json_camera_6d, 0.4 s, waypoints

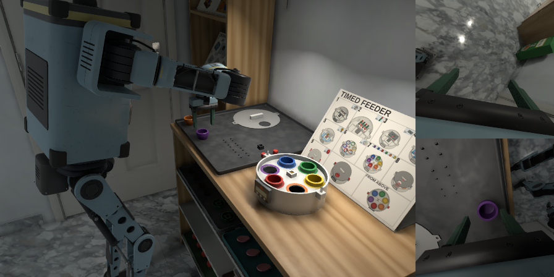R -17 -64 1344, 1 89 46, -92 19 -34, 68. L -618 291 1580, -58 81 13, -77 -59 25, 110. Base. Camera 1454, -1 -88 -47
{"right": {"position": [-0.017, -0.064, 1.344], "rotation": [0.390, 0.419, -0.820, -0.921, 0.190, -0.340], "gripper": 0.068}, "left": {"position": [-0.618, 0.291, 1.580], "rotation": [-0.278, -0.048, -0.959, -0.768, -0.588, 0.252], "gripper": 0.110}, "base": [0.000, 0.000, 0.000]}

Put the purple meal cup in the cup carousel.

{"right": {"position": [-0.022, -0.032, 1.357], "rotation": [0.396, 0.419, -0.817, -0.918, 0.193, -0.346], "gripper": 0.068}, "left": {"position": [-0.617, 0.291, 1.581], "rotation": [-0.277, -0.048, -0.960, -0.769, -0.588, 0.251], "gripper": 0.110}, "base": [0.000, 0.000, 0.000]}
